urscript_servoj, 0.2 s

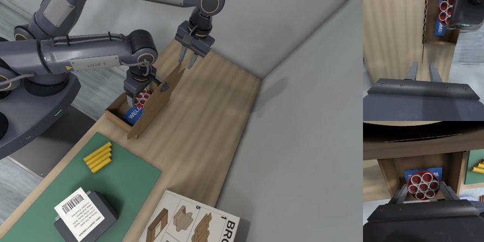R joints -54 72 -14 30 0 94 50, 458 241 900, 0 -1 -100, -3 -100 1, 85. L joints 3 34 -15 41 -10 101 -110, 540 396 1012, 0 -4 -100, -100 4 0, 29. Torso joints 366. Base. Camera 651 -56 1461, -2 47 -88, 84 48 24
servoj([-0.9479, 1.2593, -0.2436, 0.5196, -0.0036, 1.6406, 0.8743]) # right
rq_move(59) # right
servoj([0.0567, 0.5850, -0.2552, 0.7140, -0.1669, 1.7702, -1.9124]) # left
rq_move(188) # left
set_torso([0.366])
set_base([0.000, 0.000, 0.0000])

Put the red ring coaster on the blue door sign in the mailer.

servoj([-0.9481, 1.2552, -0.2429, 0.5780, -0.0044, 1.5850, 0.8733]) # right
rq_move(82) # right
servoj([0.0578, 0.5861, -0.2551, 0.7121, -0.1664, 1.7710, -1.9133]) # left
set_base([0.000, 0.000, 0.0001])
